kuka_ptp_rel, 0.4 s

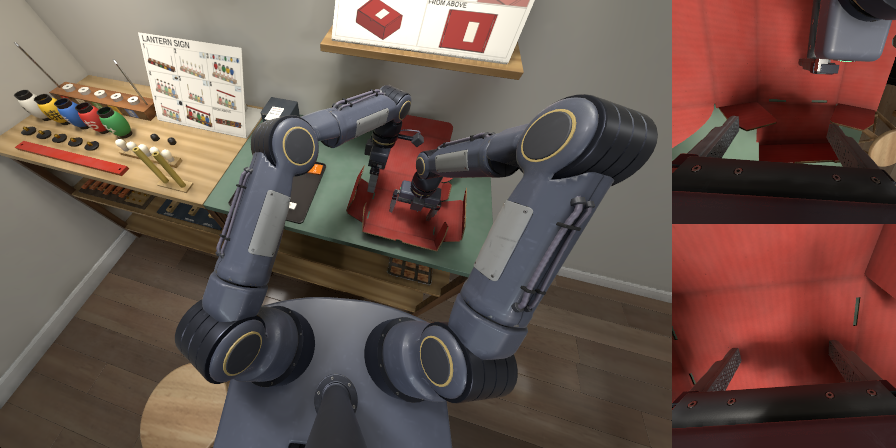R joints -8 42 -9 100 -22 41 29, 481 -200 15, 0 0 -100, -20 -98 0, 110. L joints -24 69 16 46 -29 86 -63, 551 -75 101, -13 3 -99, -96 23 13, 110. Torso joints 495. Base. Head 5 60. Camera 39 5 672, 50 4 -87, 9 -100 0

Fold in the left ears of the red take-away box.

R: PTP_REL {A1 0.05, A2 0.11, A3 0.04, A4 -0.20, A5 0.04, A6 0.12, A7 -0.06}
R: GRIP(110.0)
L: PTP_REL {A1 0.89, A2 -1.42, A3 0.74, A4 4.20, A5 2.55, A6 2.84, A7 1.51}
L: GRIP(109.9)
